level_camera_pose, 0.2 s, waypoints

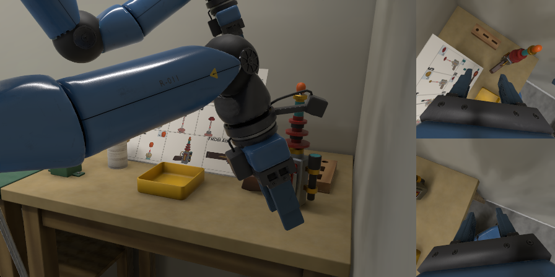R 115 243 494, 40 91 8, 20 0 -98, 46. L 85 63 888, 40 91 1, 2 0 -100, 60. Base. Camera 356, 1 27 96, 100 -2 0
R529561374540591508520500402046 L521516472540591501502500400060 B500500500

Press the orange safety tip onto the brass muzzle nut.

done
